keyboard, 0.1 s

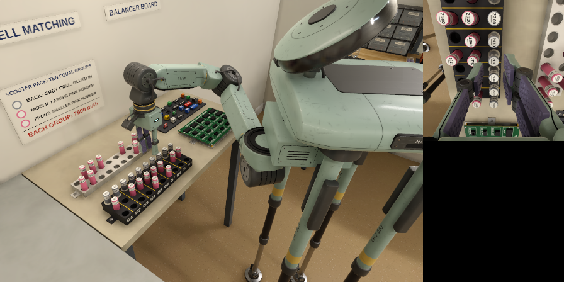R -182 552 689, 1 100 -1, -84 1 55, 27. Base. Camera 668, 2 60 80, 100 -4 0

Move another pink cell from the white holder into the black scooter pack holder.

> a18 f1 w12
